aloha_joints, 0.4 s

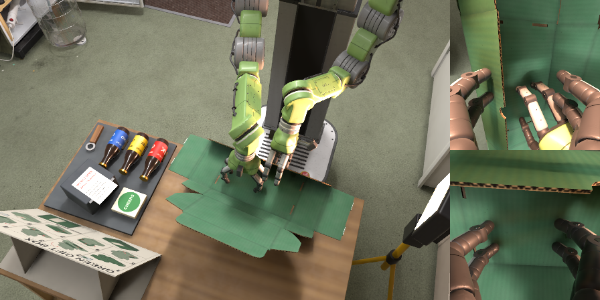R joints -17 14 35 49 139 121 66, 557 -49 777, 1 0 -100, 0 100 0, 80, tips 18 -49 147, 18 47 147, -18 47 146, -18 -47 146. L joints -23 -5 27 94 30 -114 -125, 525 43 836, 42 -3 -91, 90 -7 42, 87, tips 18 50 147, 18 -53 146, -18 -53 146, -18 50 147. Torso joints 682. Base. Camera 1184 131 1910, -52 -20 -83, -35 94 -1
[-0.409, -0.087, 0.476, 1.647, 0.517, -1.988, -2.190, 0.69, 0.018, 0.050, 0.147, 0.018, -0.053, 0.146, -0.018, -0.053, 0.146, -0.018, 0.050, 0.147, -0.299, 0.246, 0.607, 0.855, 2.426, 2.103, 1.149, 0.63, 0.018, -0.049, 0.147, 0.018, 0.047, 0.147, -0.018, 0.047, 0.146, -0.018, -0.047, 0.146, 0.682, 0.000, 0.000, 0.000]

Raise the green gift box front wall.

[-0.381, 0.039, 0.423, 1.494, 0.508, -1.930, -2.232, 0.74, 0.018, 0.056, 0.147, 0.018, -0.056, 0.148, -0.018, -0.056, 0.148, -0.018, 0.056, 0.147, -0.297, 0.257, 0.574, 0.841, 2.443, 2.065, 1.167, 0.62, 0.019, -0.049, 0.147, 0.018, 0.046, 0.147, -0.018, 0.047, 0.146, -0.018, -0.053, 0.147, 0.681, 0.000, 0.000, 0.000]
